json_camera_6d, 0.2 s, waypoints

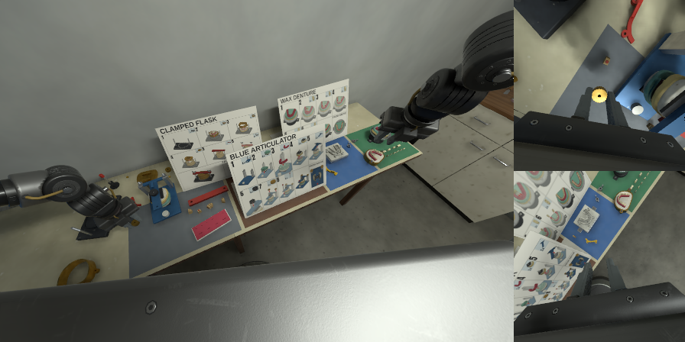R 395 -99 530, 11 26 96, 95 26 -18, 26. L -477 199 665, 0 56 83, 68 -61 41, 25. Base. Camera 724, 0 -56 -83
{"right": {"position": [0.395, -0.099, 0.530], "rotation": [0.300, -0.930, 0.215, 0.948, 0.265, -0.176], "gripper": 0.026}, "left": {"position": [-0.477, 0.199, 0.665], "rotation": [-0.734, -0.562, 0.380, 0.679, -0.608, 0.411], "gripper": 0.025}, "base": [0.000, 0.000, 0.000]}

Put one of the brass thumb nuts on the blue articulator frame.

{"right": {"position": [0.395, -0.099, 0.530], "rotation": [0.302, -0.926, 0.226, 0.948, 0.267, -0.174], "gripper": 0.026}, "left": {"position": [-0.481, 0.121, 0.637], "rotation": [-0.870, -0.407, 0.278, 0.493, -0.717, 0.492], "gripper": 0.020}, "base": [0.000, 0.000, 0.000]}
